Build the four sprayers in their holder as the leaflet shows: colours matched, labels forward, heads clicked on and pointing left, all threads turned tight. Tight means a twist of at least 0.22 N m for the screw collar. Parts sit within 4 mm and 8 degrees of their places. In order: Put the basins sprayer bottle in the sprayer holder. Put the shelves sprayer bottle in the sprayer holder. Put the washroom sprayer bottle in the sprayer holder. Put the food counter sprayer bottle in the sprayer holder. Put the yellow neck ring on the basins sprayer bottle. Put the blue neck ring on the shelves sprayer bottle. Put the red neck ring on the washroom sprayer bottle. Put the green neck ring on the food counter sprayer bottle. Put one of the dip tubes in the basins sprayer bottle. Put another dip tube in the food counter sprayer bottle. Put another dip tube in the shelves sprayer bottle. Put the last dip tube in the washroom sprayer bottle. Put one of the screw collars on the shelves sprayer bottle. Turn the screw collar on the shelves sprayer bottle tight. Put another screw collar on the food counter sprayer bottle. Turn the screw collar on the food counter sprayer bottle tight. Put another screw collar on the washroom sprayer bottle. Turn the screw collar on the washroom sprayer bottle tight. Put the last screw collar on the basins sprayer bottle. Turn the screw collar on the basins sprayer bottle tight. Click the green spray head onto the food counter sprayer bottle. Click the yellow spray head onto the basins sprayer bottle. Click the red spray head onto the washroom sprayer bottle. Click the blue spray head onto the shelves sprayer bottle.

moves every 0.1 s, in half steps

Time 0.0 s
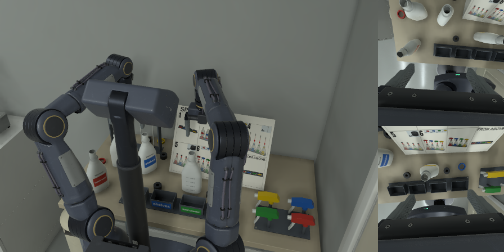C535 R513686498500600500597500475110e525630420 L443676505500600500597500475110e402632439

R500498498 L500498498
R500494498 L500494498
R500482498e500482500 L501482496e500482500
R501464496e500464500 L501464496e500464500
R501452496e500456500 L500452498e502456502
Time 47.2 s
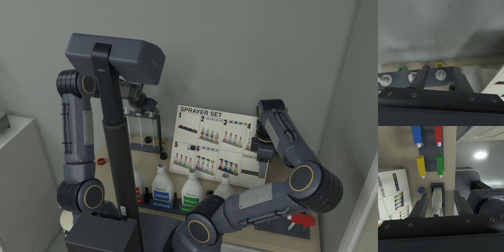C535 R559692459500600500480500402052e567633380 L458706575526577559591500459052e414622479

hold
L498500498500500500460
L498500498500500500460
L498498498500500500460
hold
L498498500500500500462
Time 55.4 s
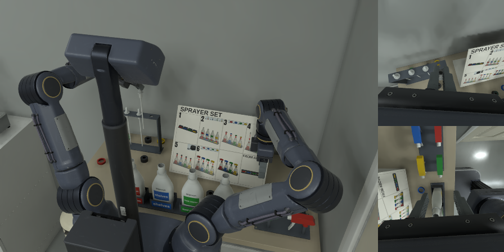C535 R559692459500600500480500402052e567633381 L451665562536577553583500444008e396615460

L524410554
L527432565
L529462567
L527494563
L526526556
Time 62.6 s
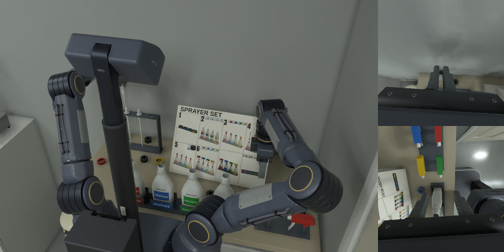C535 R559692459500600500480500402052e567633380 L424687599517577562596500473008e404627485

L479580505500496500500
L484566502
L490552501
L494538501
L496526499
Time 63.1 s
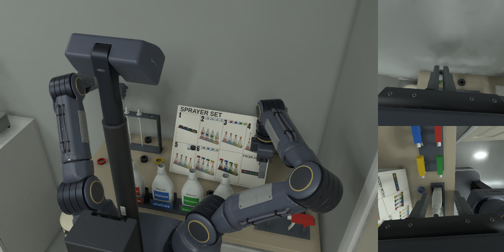C535 R559692459500600500480500402052e567633380 L420702600516577562597500475008e402631490

L498512498
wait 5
L500498498
hold
L500498498
hold
hold
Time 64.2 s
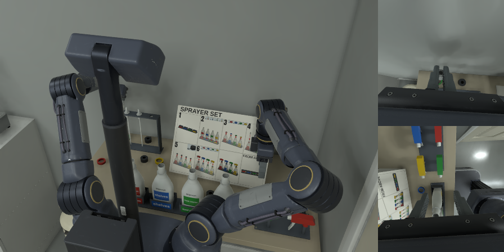C535 R559692459500600500480500402052e567633380 L421703600516577562597500475008e402632490

L500508500
L500518502
L496522501
L490518499
L478510501
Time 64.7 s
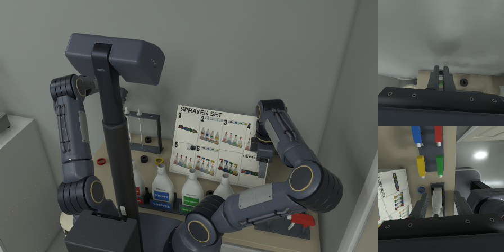C535 R559692459500600500480500402052e567633380 L419708601516577562597500475008e401633492

L463504505
L454500509
L446498512
L446498508
L454498499
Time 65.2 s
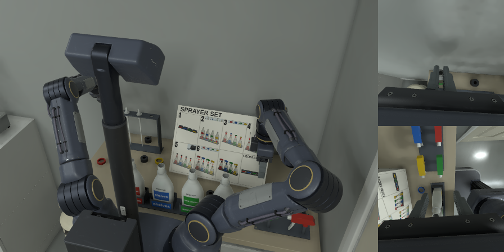C535 R559692459500600500480500402052e567633380 L406708603516577562597500475008e395637493

L459498488
L465496477
L475496464
L485498453
L488498446
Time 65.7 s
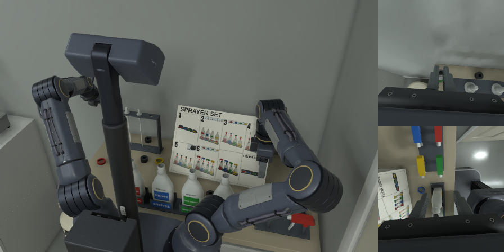C535 R559692459500600500480500402052e567633380 L399708595516576562597500475008e389633487

L486498443
L486500443
L484500441
L490498442
L495498441
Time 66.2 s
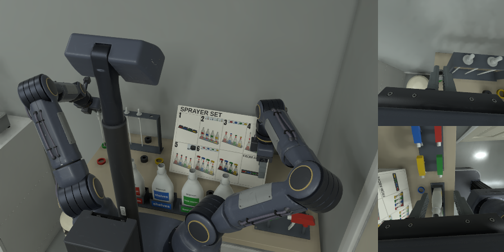C535 R559692459500600500480500402052e567633380 L396708579516576562597500475008e385626475

L500498443
L502500448
L499500455
L497498467
L498488488
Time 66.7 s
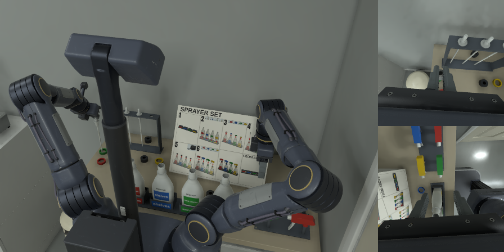C535 R559692459500600500480500402052e567633381 L396708568516577562597500475008e384621466

L499480504
L501476508
L499478504
L500486500
hold
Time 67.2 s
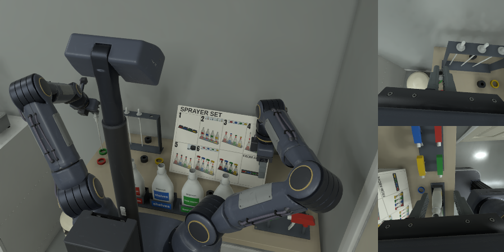C535 R559692459500600500480500402052e567633381 L396703570516577562597500475008e385620465

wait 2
L498498498
L500496498
L511486496
L523470495
L542450492500504500500
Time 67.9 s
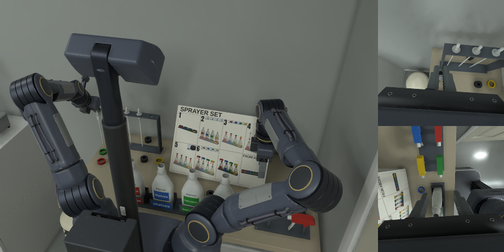C535 R559692459500600500480500402052e567633381 L400699569516577562597500475008e387619463

L558430490500506500500
L570420492500506500500
L580410494500506500500
L586412494500508500500
L588412495500508500500
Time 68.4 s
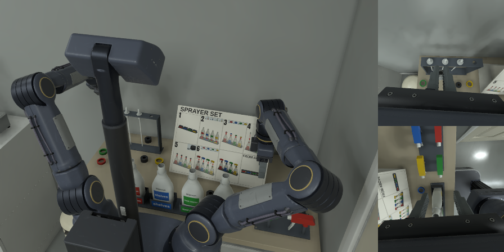C535 R559692459500600500480500402052e567633381 L421676568520577561595500468008e391615458

L590416495500508500500
L592418495500508500500
L589426501500508500500
L588434507502508498500
L579450516502506498500
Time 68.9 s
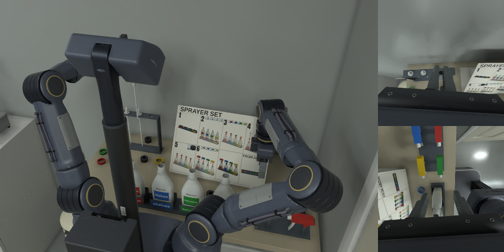C535 R559692459500600500480500402052e567633381 L445657569525577559592500462008e398615462

L569464522500506500500
L557482525
L545496521
L527506512502502498500
L511514506
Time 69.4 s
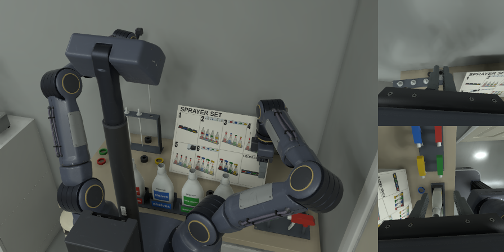C535 R559692459500600500480500402052e567633380 L458655575526577559591500459008e406617471

hold
L498504498
L498500498
hold
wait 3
L496500497
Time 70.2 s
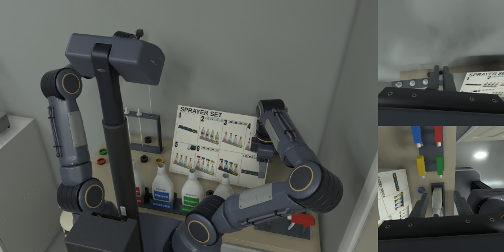C535 R559692459500600500480500402052e567633380 L458656575526576559591500459008e406618471

hold
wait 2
L498500498
L498504500
L498508500
L498510500
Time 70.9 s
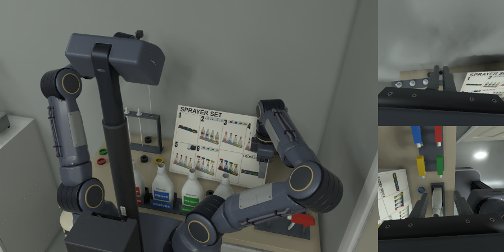C535 R559692459500600500480500402052e567633380 L458657575526576559591500459008e406618471

L498510498
L498510498
L498510498
L498510498
L496510497
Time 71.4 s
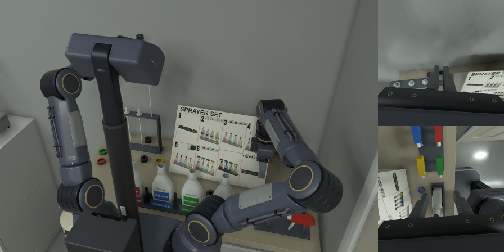C535 R559692459500600500480500402052e567633380 L458660575526576559591500459008e405618472

hold
hold
hold
L498530498
L498564498
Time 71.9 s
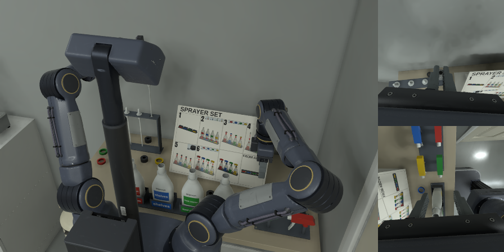C535 R559692459500600500480500402052e567633380 L458664575526577559591500459008e405618472

L498582500
L498586498
L498586498
L498586498
L498576498
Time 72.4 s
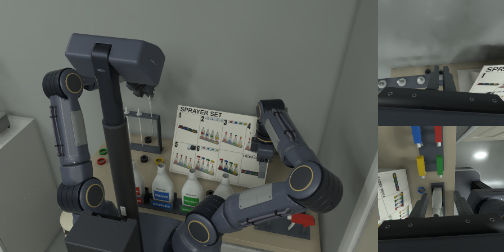C535 R559692459500600500480500402052e567633380 L458688575526576559591500459008e406620475

L496566497
L499556496
L499548496
L498534498
L498526498
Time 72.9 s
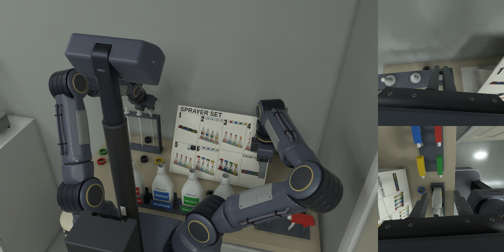C535 R559692459500600500480500402052e567633380 L458702575527576559591500459008e408622480

L498520498
L498514498
L498506498
hold
hold
L498498498500500500540
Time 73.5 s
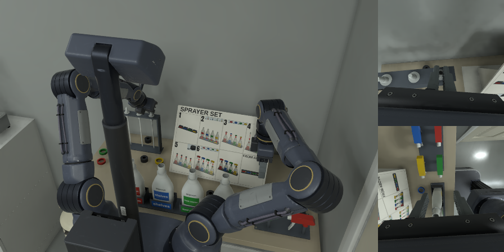C535 R559692459500600500480500402052e567633380 L458706575526577559591500459008e409623481

L498498498500500500540
L498498498500500500540
L498498498500500500540
L498498500500500500535
hold
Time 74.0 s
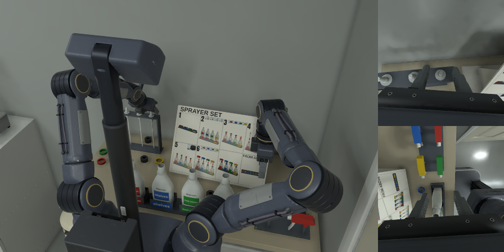C535 R559692459500600500480500402052e567633380 L458706575526577559591500459048e409623481

hold
hold
R500498498500496500500 L498490498
R507498497500488500500 L498472498
R517498492500478500500 L499460494500502500500
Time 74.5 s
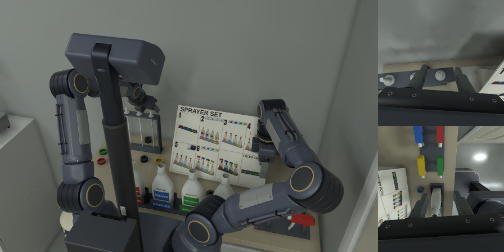C535 R561692458500600500486500401052e567633380 L458702575526577559591500459057e408622480

R530498488500468500500e521524493 L498460486498504500500
R536498487500462500500e525532492 L498480471496506501500
R540498488500462500500e525532492 L497510455493512505500
R534498491500466500500 L497542439489518506500
R519498493500476498500 L499568427485524508500
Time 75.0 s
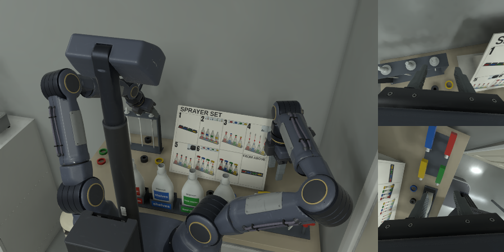C535 R570692456500600500519500402052e573641378 L458705564530581550586500449057e404620476

R509498495500486498500 L502590430482530512500
L507608440482532513500
R498500500500498500500 L512616459484532514500
L515620470484532514500
R498498498 L515614478488530512500
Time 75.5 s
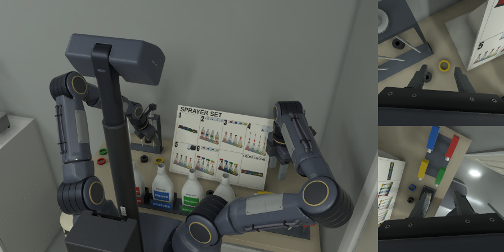C535 R571692456500600500523500403052e574642378 L461735551530592527567500426057e404629488

L513604484490524511500
L511582492493516507500
L508554497497508504500
L504532499
hold
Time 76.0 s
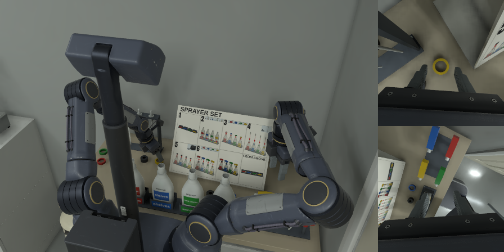C535 R571692456500600500523500403052e574642378 L464752550528594520558500419057e409640500

L500500500500500500500
hold
hold
hold
L502512500
L505524505
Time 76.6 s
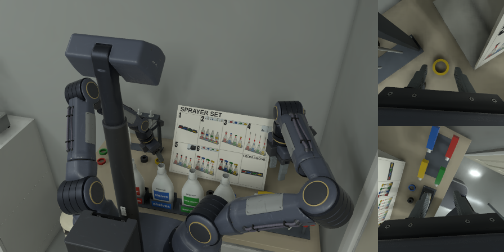C535 R571691456500600500523500403052e574642378 L464753550528594520558500419057e410641500

L507530505
L507526505
L504516503
L500504500
hold
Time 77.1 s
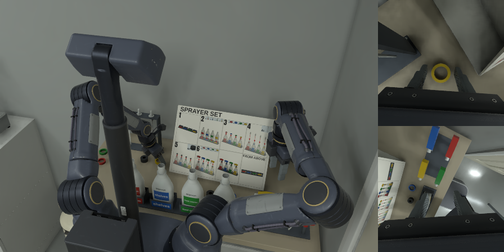C535 R571692456500600500523500403052e574642378 L466759552528594520558500419057e413645503

hold
L498498498502500500460
L498498498502500500460
L498498500500500500460
L500498500500500500460
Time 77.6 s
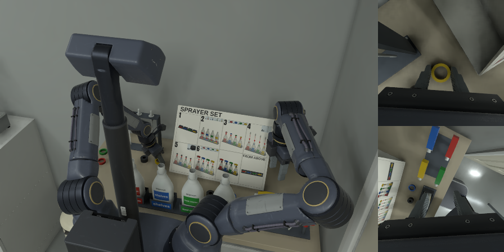C535 R571692456500600500523500403052e574642378 L466759552528594520558500419038e413645503

L500500498500500500460
L498500498
L499490496
L499474494
L505452481500502500500
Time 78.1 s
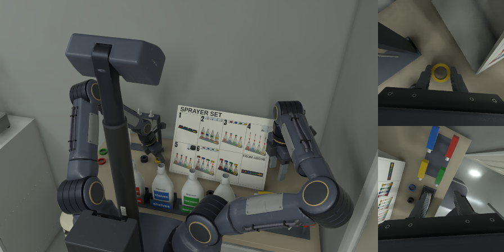C535 R571692456500600500523500403052e574642378 L466755551528594520558501419038e413643502

L511436455500506500500
L520428434500508500500
L530424420500510500500
L541426415498510500500
L553428413498510500500
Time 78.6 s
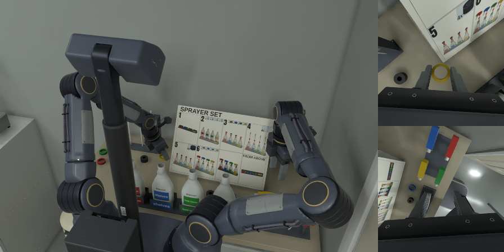C535 R571692456500600500523500403052e574642378 L475736532529594518551500414038e412628488

L563434414498510500500
L569440419500510500500
L576442420500512500500
L576448424500510500500
L580446423500510500500
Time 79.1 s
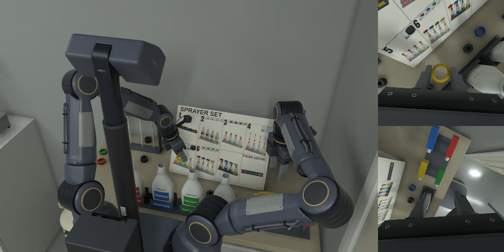C535 R571692456500600500523500403052e574642378 L495720510530594515543501410038e419619475

L581446419500510500500
L577450418498510498500
L575452418498510498500
L574454420500510500500
L572458424500510500500
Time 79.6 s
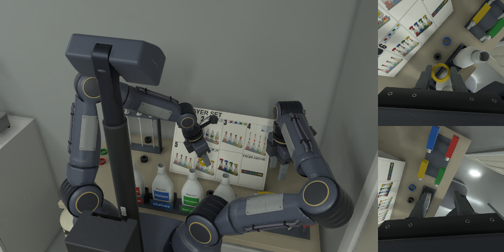C535 R571692456500600500523500403052e574642378 L518707488532594512534501406038e429616468

L567462427500510498500
L556468437500508498500
L548478446500508500500
L539490457500506500500
L529502468
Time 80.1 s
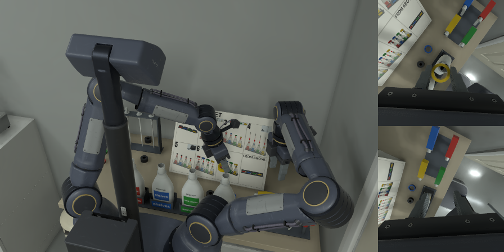C535 R571692456500600500523500403052e574642378 L532701473532594510528501404038e439617463

L515510482500502498500
L505512493
hold
hold
hold
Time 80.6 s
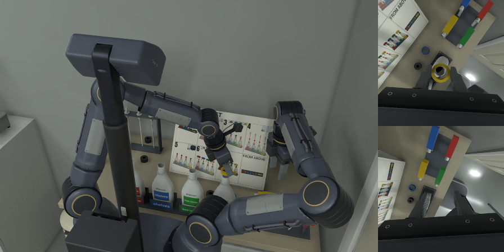C535 R571692456500600500523500403052e574642378 L534703472533594510527500404038e442618463

L496512499
L496524499
L498524500
L498520498
L496520497
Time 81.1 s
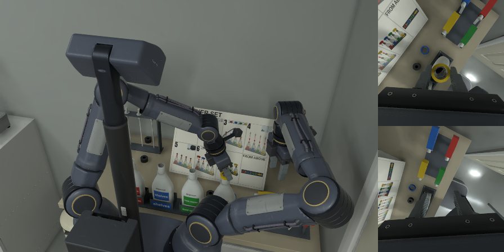C535 R571692456500600500523500403052e574642378 L534709472533594510527500404038e444619464

L496524499
L498526500
L496524499
L496516497
L498512498
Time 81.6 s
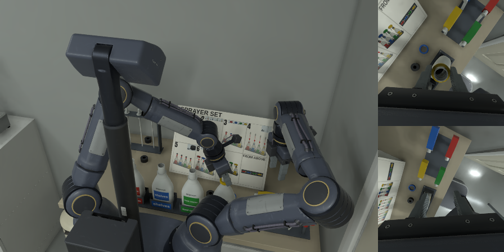C535 R571692456500600500523500403052e574642378 L534715472533594510527500404038e446620464

hold
hold
hold
L496498499500500500518
hold
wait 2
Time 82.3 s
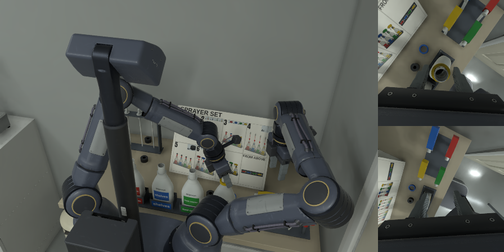C535 R571692456500600500523500403052e574642378 L533715472533594510527500404056e447620464

hold
hold
L498490498
L498476498
L498458498
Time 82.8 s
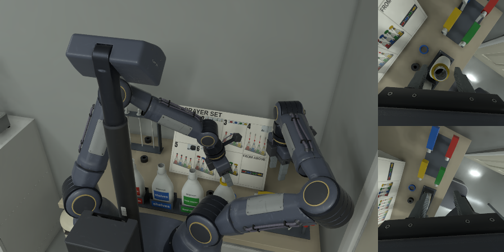C535 R571692456500600500523500403052e574642378 L534712472533594510527500404056e446620464

L498444500
L505450505500502502500
L517470511497506504500
L529500520497512506500
L539526534499516510500
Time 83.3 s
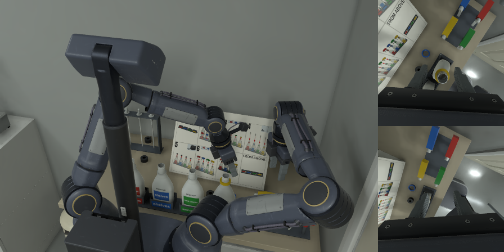C535 R571692456500600500523500403052e574642378 L539705476530595506521500402056e446621466

L540550544498522514500
L529570551497528518500
L516584557499530520500
L506594557501530518500
L499598550501530518500
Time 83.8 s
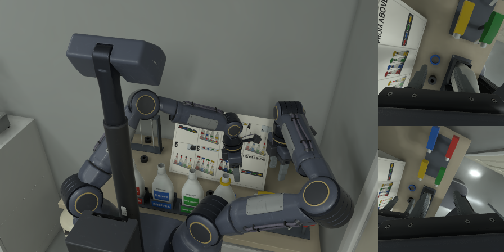C535 R571692456500600500523500403052e574642378 L545727491513599499494500400056e463639479

L495600536501528518500
L491596519504524515500
L488588502504520513500
L489572494503514508500
L493550495501506504500
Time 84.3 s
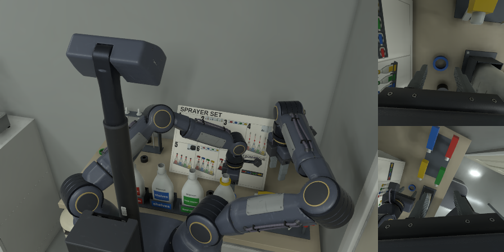C535 R571692456500600500523500403052e574642378 L543751494500600499476500403056e473655483

L496528497
hold
hold
hold
hold
L498512500
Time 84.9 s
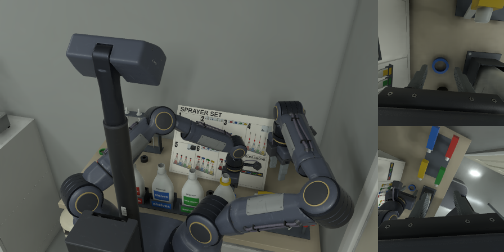C535 R571692456500600500523500403052e574642378 L543753494500600500476500403056e475657483

L496526499502502500500
L496530499
L498526500
L498514500
L496504499
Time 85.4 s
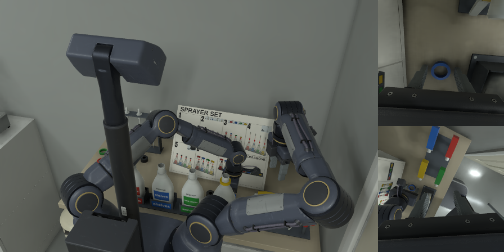C535 R571692456500600500523500403052e574642378 L543760494500600500475500403056e476661483

hold
hold
L498498498500500500460
L498498498500500500460
L498498498500500500460
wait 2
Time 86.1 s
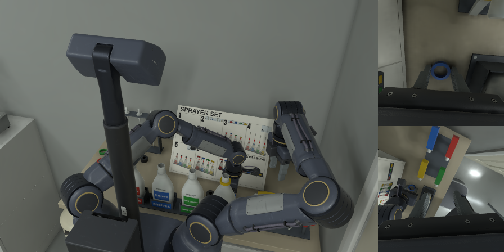C535 R571692456500600500523500403052e574642378 L543760494500600500475500403039e476661483

L498498500500500498460
L498496500500500498490
L496482501500500500490
L491464505500498500490
L471446516500492500500
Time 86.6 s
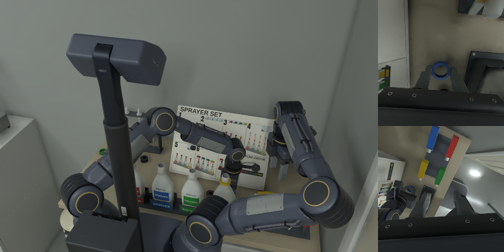C535 R571692456500600500523500403052e574642378 L541755495500600500476500403038e475658484

L450432527500488500500
L429422528500484500500
L414420520500482502500
L406418506500480502500e413424501
L406420494500480500500
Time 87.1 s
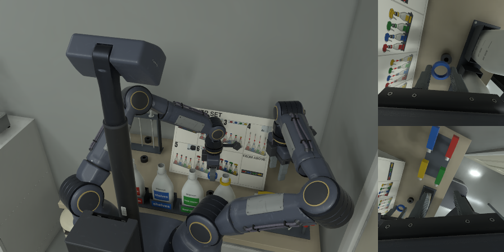C535 R571692456500600500523500403052e574642378 L521734500500600501492501400038e456639485

L405418486500480500500
L406418480498480502500
L406420478498478502500
L405420476500478502500
L409428472500480502500
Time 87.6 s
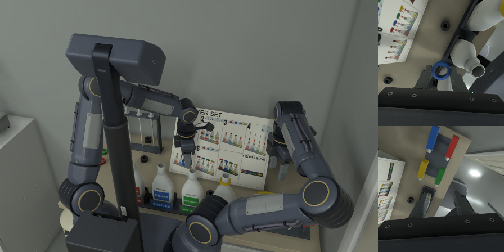C535 R571692456500600500523500403052e574642378 L495712495501600501512501401038e430620475

L415438471500482502500
L421448472500484502500
L429460471498486502500
L441476473498488500500
L451490479500492500500
